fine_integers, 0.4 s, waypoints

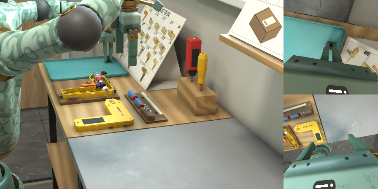R 440 -262 261, 0 1 -100, 0 -100 -1, 110. L 584 486 26, 0 -1 -100, 100 -6 0, 11. Base. Camera 95 -1418 616, 30 88 -36, 95 -32 2
44041,-26243,26106,-31346,-21,-18,11000,58380,48634,2631,22787,21470,-120,1137,0,0,0

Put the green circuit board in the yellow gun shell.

44045,-26235,26110,-31348,-21,-16,11000,58309,48616,4928,23045,21153,-98,953,26,-10,4
